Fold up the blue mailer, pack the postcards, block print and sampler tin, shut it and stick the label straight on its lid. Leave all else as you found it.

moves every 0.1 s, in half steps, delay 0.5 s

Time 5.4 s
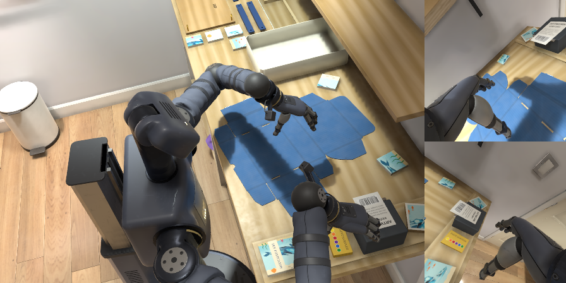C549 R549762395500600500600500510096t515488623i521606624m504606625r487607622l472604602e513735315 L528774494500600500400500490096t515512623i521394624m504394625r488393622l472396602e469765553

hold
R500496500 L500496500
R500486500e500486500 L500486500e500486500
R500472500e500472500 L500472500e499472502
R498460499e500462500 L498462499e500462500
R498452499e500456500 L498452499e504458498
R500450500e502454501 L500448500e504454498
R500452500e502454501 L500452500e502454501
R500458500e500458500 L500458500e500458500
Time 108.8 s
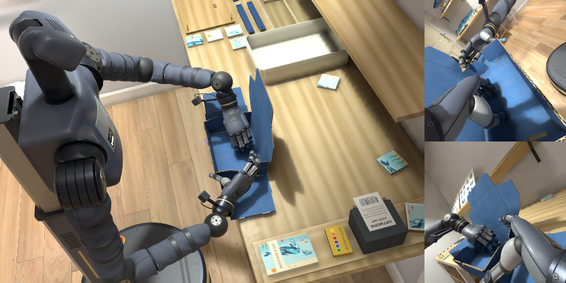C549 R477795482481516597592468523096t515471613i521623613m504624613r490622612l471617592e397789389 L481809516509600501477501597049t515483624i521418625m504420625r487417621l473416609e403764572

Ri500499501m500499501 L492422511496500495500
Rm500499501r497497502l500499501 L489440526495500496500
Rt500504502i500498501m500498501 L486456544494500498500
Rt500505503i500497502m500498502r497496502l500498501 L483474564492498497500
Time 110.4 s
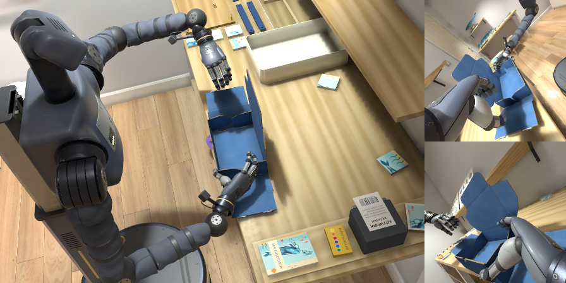C549 R477795483481516597592469523096t515488621i521611620m504615619r490615617l472610598e397789390 L468771557520596480474525593055t515488624i521418625m504418625r487417621l473416609e378743593

L496506505
Rt500499500
Rt500499500m500501500
Ri500501500r498496502
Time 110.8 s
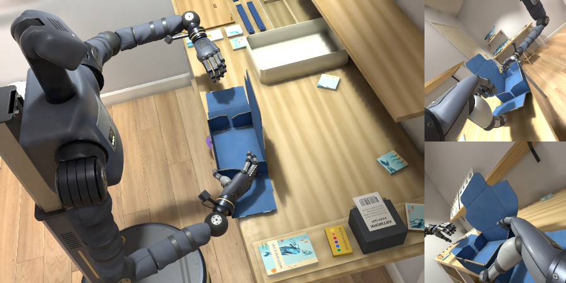C549 R477795483481516597592469523096t515485620i521611620m504614620r490614619l472608600e397789390 L464777570525588459470547583055t515488624i521418625m504418625r487417621l473416609e372746591

R500502500t500499500r498497501l500501499 L500506503497498500500
R500500500t500498499i500501499r498500500l500503498 L501516508491496499500
R502498501t500497499i500502499m500502499r497503498l501504497 L499530514484492496500
R502498501t500498499r498504497e510498490 L498542520476486492500
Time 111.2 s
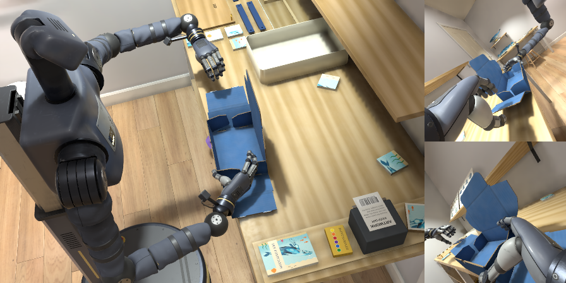C549 R477795483482516597592469523096t515482619i521612620m504613621r490613619l472607601e397789390 L463779572527585455469552579055t515488624i521418625m504418625r487417621l473416609e372747590

R503496500r497503498l500504497 L496552522471482489500
R503496500t500499499r497502499l500503498 L496556519469482488500
L497560510471482489500
Rl500502498 L498562499474484489500
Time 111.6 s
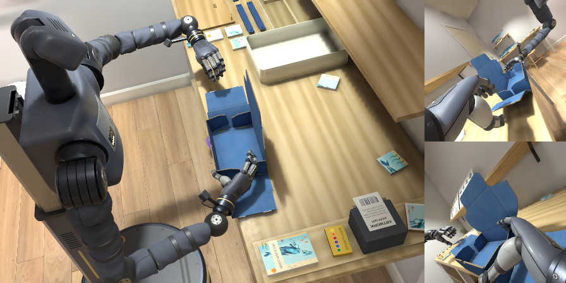C549 R477795483481516597592469523096t515480619i521613620m504614621r490613618l472607600e397789390 L463781573529583452467556576055t515488624i521418625m504418625r487417621l473416609e372749590

Rr498499500 L499554492479486488500
Rt502501500r498498500 L499538487487490491500
L501520481492494494500
R500500500t501501500r498498501l499503498 L505508476e493506493
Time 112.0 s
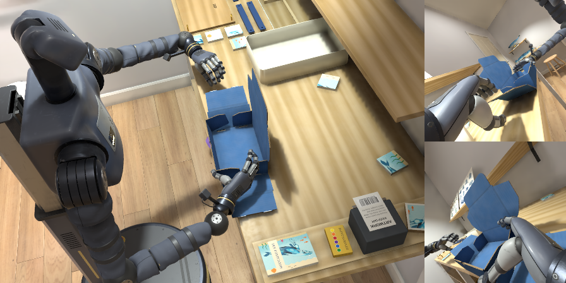C549 R477794483481516597592469523096t515478618i521616619m504616620r488618615l472611597e398788388 L462792577542568440464573557055t515488624i521418625m504418625r487417621l473416609e372759583

Rl499503497 L506494475498502499500e493502500
Rl499503497 L509482477500506497500
Rt501500500l499501499 L515472472498512496500
Rl499502498 L522460462498520496500
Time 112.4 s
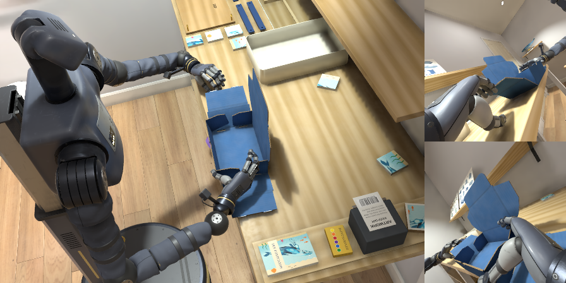C549 R477794483481516597592469523096t516478617i521616619m504616620r488617615l473611598e399788388 L463801575553555435466583543055t515488624i521418625m504418625r487417621l473416609e375767575

Rr499498501 L530458455504524498500
Rl500502498 L533462455510526500500
Rt501500500l500503498 L534468456513526499500
Rr499498502l500502499 L534472456514526501500m500500501
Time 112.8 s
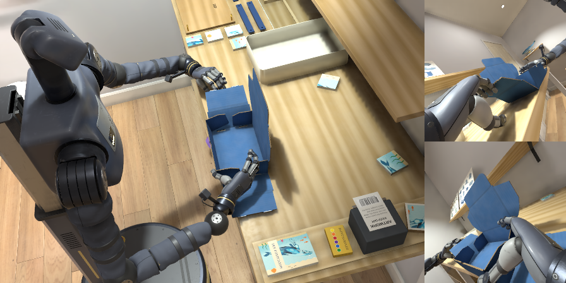C549 R477794483481516597592469523096t516478617i521616619m504616620r487617615l472612597e399788388 L464799570552553433468585543055t515488624i521418625m504418625r487417621l473416609e373769574

Rt501500500l499502498 L532474449518522503500e537482510
Rt501500500 L529476442523516502500
L523484448523510499500
L516492457518506496500
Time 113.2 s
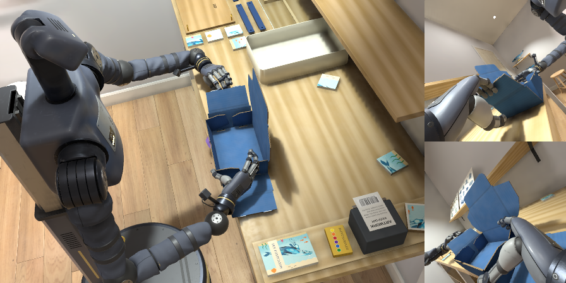C549 R477794483481516597592469523096t517478617i521616619m504616620r487617616l472611597e399788388 L470791560540555427478583551055t515488624i521418625m504418625r487417621l473416609e380767575

Rr499498500 L510498473511502495500
L504500488
Rt501501501 L500500497500500500500
hold
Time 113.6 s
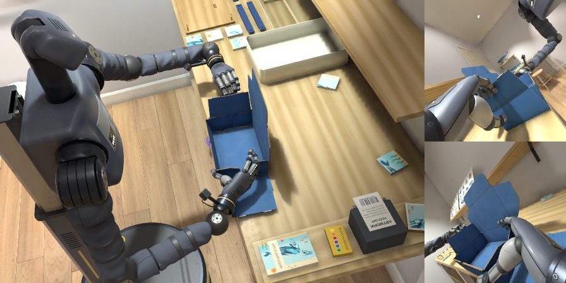C549 R477794483481516597592469523096t518478617i521616619m504616620r488616617l472613596e399788388 L476786548528567431486574566055t515488624i521418625m504418626r487417621l473416609e389764577

Li500498501
Rt501501500 L501500498
R498500499t500501500
R497498498r499499500 L500500497i500498500
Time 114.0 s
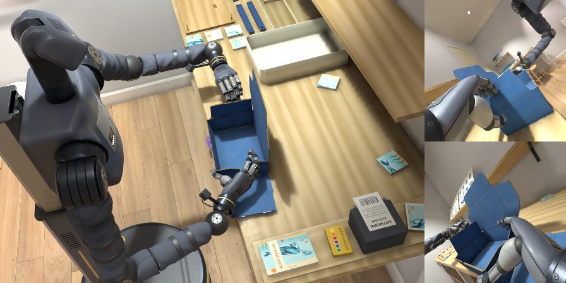C549 R477794483481516597592469523096t518478617i521616619m504616620r488616616l472613595e399788388 L478786544529571435489570571054t515488624i521419625m504418626r487417621l473416609e390764577

Rt501500500 L500500497
Rr499500500
hold
hold
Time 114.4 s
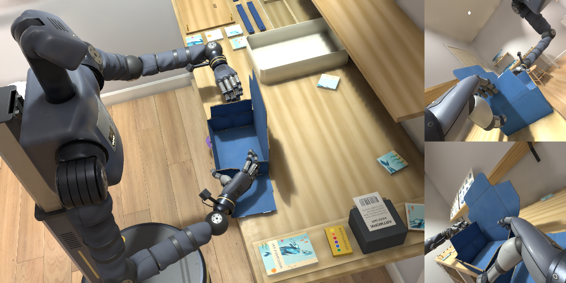C549 R477794483481516597592469523096t518478617i521616619m504616620r488616616l472613595e399788388 L478786544528570435489570571055t515488624i521419626m504418626r487417621l473416609e390764576

R500502500t497500500i500497501r500495504l500494505
R500504500t497515505i500490504m500495501r501493504
R500508500t498531507i500482505m500490502 Li501498499
R502510501t500543506i500478505m500488502r500496502 L502502497
R502512501t500535502i500484503 L508504486505502496500
R504512501t500523501i500489504m500491504r498491503l500495503 L515508476512504494500
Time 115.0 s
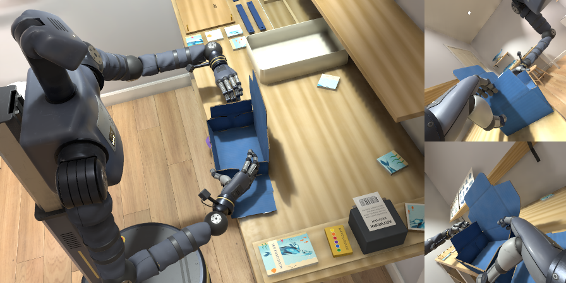C549 R477794482481516597592470523096t519479617i521616619m504616620r487616616l472613595e398788388 L478786543528570435489570571055t515488624i521418626m504418626r487417621l473416609e390764576

R502510501t499498501i500502501m500499502r499501499l500499500 L514508473516504494500i500499500
R500508500t499495502i500498501m500486502r500487501l500498501 L511508474519502494500
Rt498496500i500494499r500480501l500501499 L509510474523500492500i499500501
R500500500t499481499i500505499m500498501r500491501l500494504 L508512476529498491500i499501501
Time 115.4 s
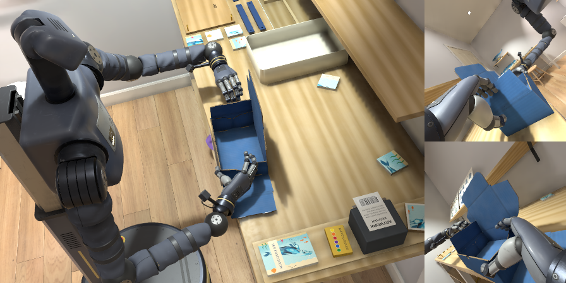C549 R477795482481516597592469523085t516502624i521597624m504607622r490612619l472607600e398788388 L478786543529570435489570571055t515488624i521418625m504418626r487417621l473416609e390764576

Rt499474497i500516498m500513500r500507500l500496503 L505514476530496492500
Rt500471494i501523495m500520498r500518497l500504498 L504512484523496495500i500504500
Rm500515497r500514497l501505497 L503506492512498497500
Rr500508498l501505497 L501504498i500504500
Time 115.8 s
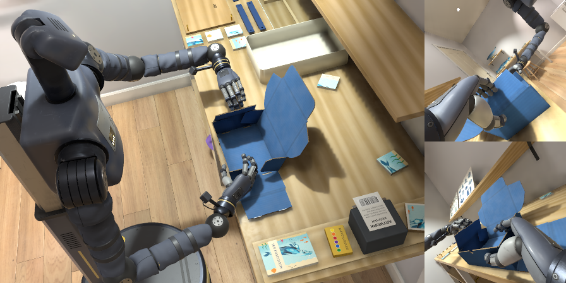C549 R477797482481516597592470523063t516516626i521591627m504598625r488606620l472606601e398789390 L481788538530576442493562578056t515488624i522416625m504418626r487417621l473416609e392764576

Rl500503498 Li500504500
L502500501i500505500
hold
Li500505500
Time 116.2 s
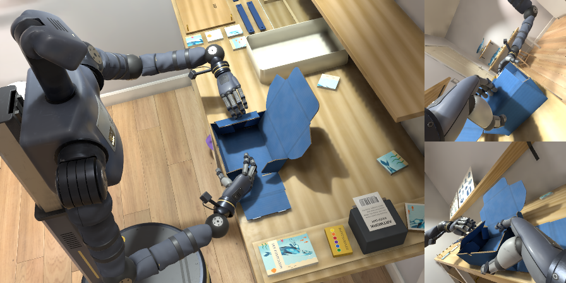C549 R477797482481516597592470523096t515491624i521603625m504604625r488604621l472604602e398789390 L482790534535584459495546589056t515488624i521415626m504418626r487417621l473416609e390763577

L500502500
hold
Li501503500
L501506498503500500500
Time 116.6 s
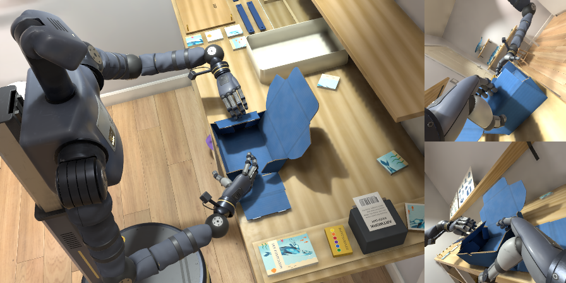C549 R477797482481516597593470523096t515482620i521610622m504612623r488612619l472609599e398789390 L483790534536584460495545589056t515488624i521417625m504418626r487417621l473416609e390763577

R502502501 L501508496510498500500
L500512490518496498500i501502500
L501516488527494497500
R500500500 L501522488531492495500
L500522490530492497500
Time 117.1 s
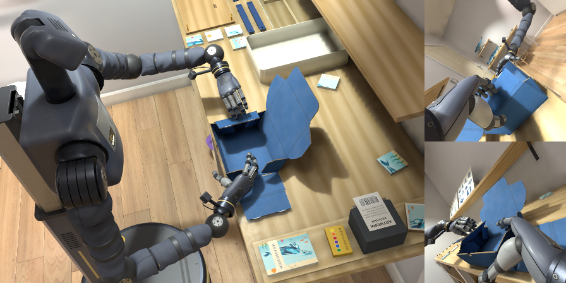C549 R477797482481516597593470523096t515482620i521610622m504612623r488612619l472610599e398789390 L483790534537584460495544589055t515488624i521419625m504418626r487417621l473416609e390763577

L499522494526494499500i500508500
L501524498520496500500
Li501509500
Li502510500
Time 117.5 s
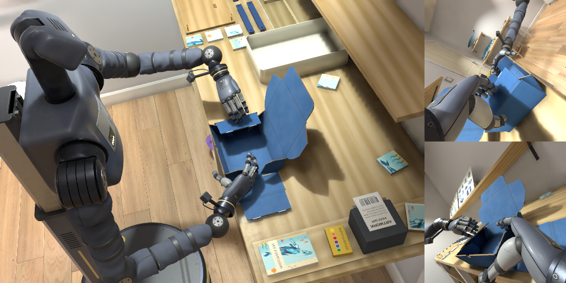C549 R477797482481516597592470523096t515482620i521610622m504612623r488612619l472610599e398789390 L483791532540588474493531595057t515488624i521415625m504418626r487417621l473416609e389762578

hold
L505526506508498503500i502510501
hold
Li502511501
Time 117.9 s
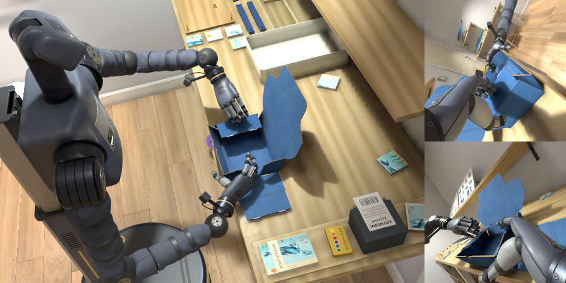C549 R477797482481516597592469523096t515482620i521610622m504612623r488612619l472610599e398789390 L483792531543589487490519598057t515488624i520415625m504418626r487417621l473416609e388761580

hold
Li503512500
R506502502
R508504503
R508504503 Li502513499
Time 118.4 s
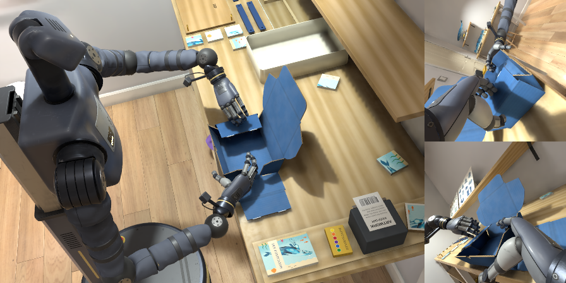C549 R477797482481516597592470523096t515482620i521610622m504612623r488612619l472610599e398789390 L483791530544589487490519598056t515488624i520416626m504418626r487417621l473416609e388761580

hold
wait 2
R502498487t500495497i500508495m500507495r500508495l500505496 Li501513500
R499494470t502487493i500516488m500514490r500516488l498513487
R501490464500498503500t501482487i499514489m500517487r500514490 Li501514500
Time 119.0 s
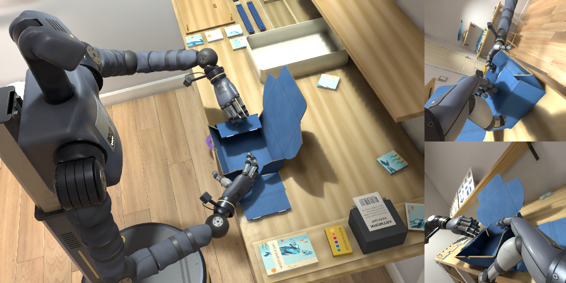C549 R477797482481516597592469523096t515482620i521610622m504612623r488612619l472610599e398789390 L483791530544589487490519598056t515488624i521416625m504418626r487417621l473416609e388761580

R505486469501498506500t498488490i500512490r500508493 L503528507508498503500
R509478477499496509500t498494493i500506495r500506495 Li502514499
R513472485498496513500l499504496
R521466491497496515500
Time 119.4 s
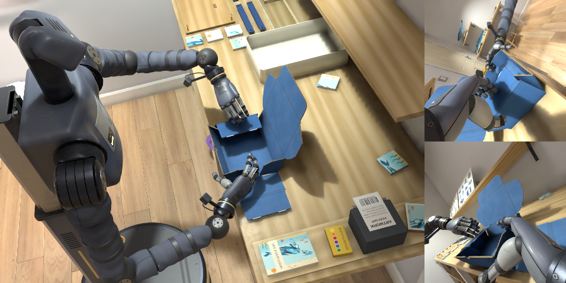C549 R477797480481516597592470523096t516479619i522615619m504616620r488616616l472613596e398788389 L483791530544589487490519598056t515488624i521417625m504418626r487417621l473416609e388761580

R529466494497496518500l499504496 Li501514499
R539470504496496519500l499503496
R545476513495496521500 L503530510
R543482516494498518500
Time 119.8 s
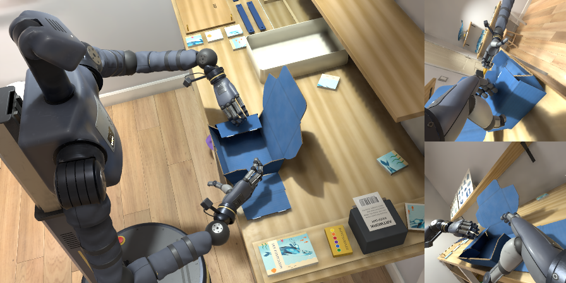C549 R478792474478515596593474525096t515464607i521629607m504630609r488630605l471620589e398787382 L483791530544589487490519598055t515488624i521417626m504418626r487417621l473416609e387761580

R537492517497500515500e554480490
R528504523497500510500e540490502
R520512527497500508500e527498514 Li502515499
R511514533498498506500
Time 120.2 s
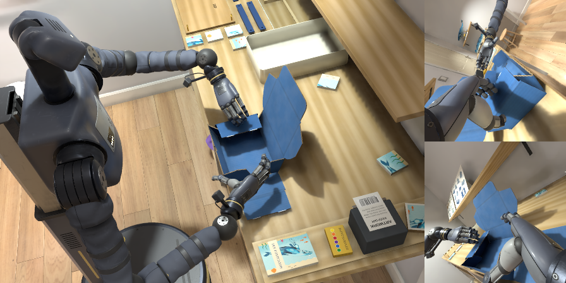C549 R484785473473514595595487528096t515464606i521630607m504630608r488631604l470624584e408782374 L483791530544589487490519598055t515488624i521418625m504418626r487417621l473416609e388761580

R507514532
R501516526
R499516514499498502500
R501512506 Li501515499
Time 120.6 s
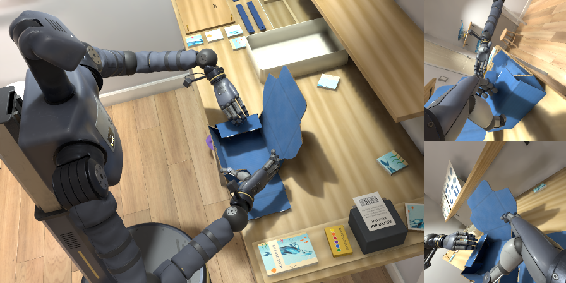C549 R490784477471514595596498529096t515464606i521630607m504630608r488631604l469625583e420779372 L483791530544589487490519598055t515488624i521418625m504418626r487417621l473416609e387761580

hold
R503504502500500500500
Rr499499501
hold
